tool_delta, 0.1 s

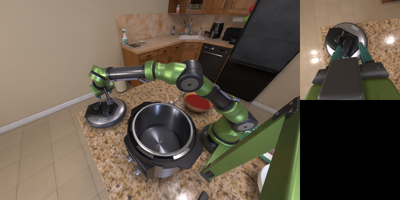R -259 356 441, -34 80 49, 73 -10 67, 54. Camera 553, 0 68 74, 100 0 0

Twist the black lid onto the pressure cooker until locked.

R499494517501501516500
